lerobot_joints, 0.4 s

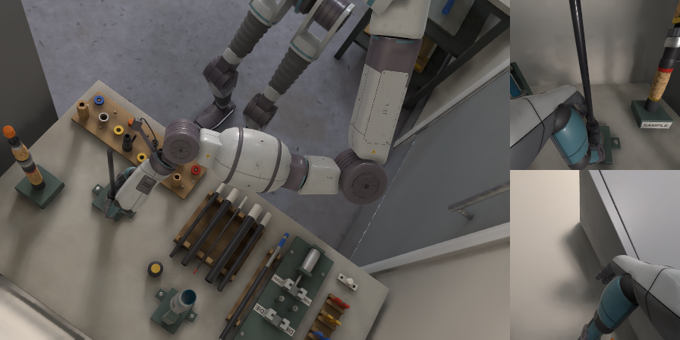R joints 90 62 -21 137 -121 78 -72, 585 -191 1483, 54 72 -43, 84 -48 25, 119, tips 21 -14 152, 30 130 154, 6 130 155. L joints 56 34 -60 107 7 -69 99, 719 31 790, 23 -40 -89, -90 -43 -4, 11, tips 25 -35 133, 26 -78 135, 9 -56 79. Torso joints 487. Camera 930 294 1957, -41 -4 -91, -62 74 25
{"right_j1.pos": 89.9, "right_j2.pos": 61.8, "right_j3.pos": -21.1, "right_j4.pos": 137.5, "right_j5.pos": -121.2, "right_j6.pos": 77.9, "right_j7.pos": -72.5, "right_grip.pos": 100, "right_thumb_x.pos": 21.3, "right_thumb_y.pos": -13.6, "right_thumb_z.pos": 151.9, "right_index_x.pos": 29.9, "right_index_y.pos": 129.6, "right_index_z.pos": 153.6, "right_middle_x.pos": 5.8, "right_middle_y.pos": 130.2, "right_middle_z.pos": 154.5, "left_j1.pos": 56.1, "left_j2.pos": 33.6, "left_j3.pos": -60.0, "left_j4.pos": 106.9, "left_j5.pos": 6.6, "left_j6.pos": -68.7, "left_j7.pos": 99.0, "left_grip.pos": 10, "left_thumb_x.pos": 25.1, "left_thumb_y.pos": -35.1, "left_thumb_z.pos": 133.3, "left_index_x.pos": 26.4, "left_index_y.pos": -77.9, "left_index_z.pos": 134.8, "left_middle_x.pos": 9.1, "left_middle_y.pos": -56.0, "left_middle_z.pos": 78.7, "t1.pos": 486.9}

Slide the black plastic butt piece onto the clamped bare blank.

{"right_j1.pos": 89.9, "right_j2.pos": 61.8, "right_j3.pos": -21.1, "right_j4.pos": 137.4, "right_j5.pos": -121.2, "right_j6.pos": 77.8, "right_j7.pos": -72.5, "right_grip.pos": 100, "right_thumb_x.pos": 21.2, "right_thumb_y.pos": -13.5, "right_thumb_z.pos": 151.9, "right_index_x.pos": 30.0, "right_index_y.pos": 129.5, "right_index_z.pos": 153.6, "right_middle_x.pos": 5.7, "right_middle_y.pos": 130.2, "right_middle_z.pos": 154.5, "left_j1.pos": 56.3, "left_j2.pos": 33.4, "left_j3.pos": -59.9, "left_j4.pos": 106.9, "left_j5.pos": 6.7, "left_j6.pos": -69.0, "left_j7.pos": 98.9, "left_grip.pos": 11, "left_thumb_x.pos": 25.1, "left_thumb_y.pos": -34.1, "left_thumb_z.pos": 133.3, "left_index_x.pos": 26.8, "left_index_y.pos": -78.4, "left_index_z.pos": 134.8, "left_middle_x.pos": 9.1, "left_middle_y.pos": -56.1, "left_middle_z.pos": 78.7, "t1.pos": 486.9}
